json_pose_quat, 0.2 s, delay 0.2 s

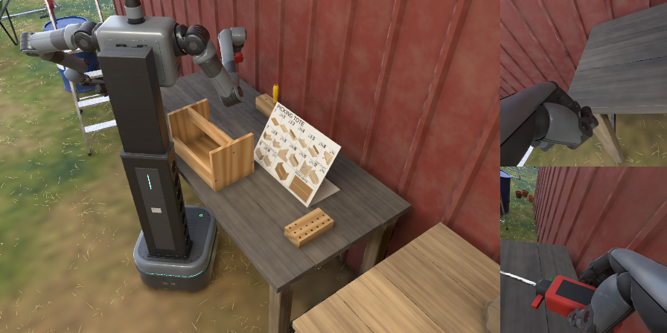R 540 -285 1081, 8 21 -97, 100 2 9, 35, tips 17 21 123, 26 72 125, 6 72 125, -15 73 121. L 414 419 876, -9 -23 -97, -94 34 1, 0, tips 37 -63 103, 25 -43 64, 6 -41 65, -13 -38 59. Base. Camera -1440 -613 2048, 75 9 -66, 11 -99 -1
{"right": {"position": [0.540, -0.285, 1.081], "rotation": [0.045, -0.693, -0.712, -0.104], "gripper": 0.035, "thumb": [0.017, 0.021, 0.123], "index": [0.026, 0.072, 0.125], "middle": [0.006, 0.072, 0.125], "ring": [-0.015, 0.073, 0.121]}, "left": {"position": [0.414, 0.419, 0.876], "rotation": [0.103, 0.572, -0.811, 0.069], "gripper": 0.000, "thumb": [0.037, -0.063, 0.103], "index": [0.025, -0.043, 0.064], "middle": [0.006, -0.041, 0.065], "ring": [-0.013, -0.038, 0.059]}, "base": [0.000, 0.000, 0.000]}

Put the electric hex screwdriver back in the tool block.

{"right": {"position": [0.538, -0.320, 1.076], "rotation": [-0.008, -0.744, -0.668, 0.017], "gripper": 0.020, "thumb": [0.024, 0.073, 0.097], "index": [0.023, 0.040, 0.113], "middle": [0.006, 0.055, 0.118], "ring": [-0.017, 0.067, 0.120]}, "left": {"position": [0.414, 0.419, 0.875], "gripper": 0.001, "thumb": [0.037, -0.065, 0.101], "index": [0.025, -0.042, 0.064], "middle": [0.006, -0.041, 0.064]}, "base": [0.000, 0.000, -0.001]}
